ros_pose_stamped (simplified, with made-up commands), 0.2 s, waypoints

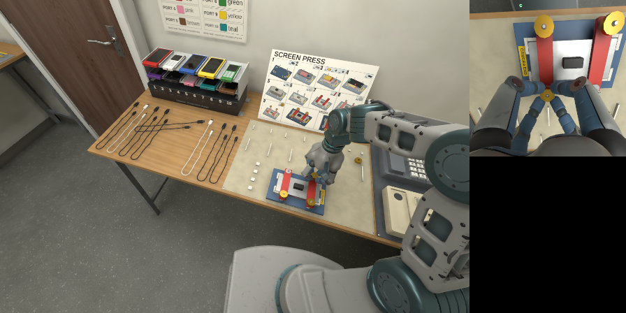R 439 -59 59, 0 0 -100, 85 53 0, 20, tips 0 -20 156, 19 0 157, 0 19 157, -20 0 156. Base. Camera 13 173 690, 59 8 -80, 13 -99 0
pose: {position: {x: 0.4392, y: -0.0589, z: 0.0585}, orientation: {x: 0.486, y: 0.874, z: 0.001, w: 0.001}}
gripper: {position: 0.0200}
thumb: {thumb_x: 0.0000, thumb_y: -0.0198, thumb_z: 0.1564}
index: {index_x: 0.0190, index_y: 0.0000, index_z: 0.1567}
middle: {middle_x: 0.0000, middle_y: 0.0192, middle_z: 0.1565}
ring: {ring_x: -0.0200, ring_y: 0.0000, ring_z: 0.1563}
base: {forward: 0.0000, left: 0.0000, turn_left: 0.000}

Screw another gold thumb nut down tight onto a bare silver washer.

pose: {position: {x: 0.4400, y: -0.0589, z: 0.0575}, orientation: {x: 0.696, y: 0.718, z: 0.001, w: 0.001}}
gripper: {position: 0.0052}
thumb: {thumb_x: 0.0000, thumb_y: -0.0080, thumb_z: 0.1507}
index: {index_x: -0.0018, index_y: 0.0000, index_z: 0.1449}
middle: {middle_x: -0.0010, middle_y: -0.0014, middle_z: 0.1456}
ring: {ring_x: 0.0007, ring_y: 0.0000, ring_z: 0.1455}
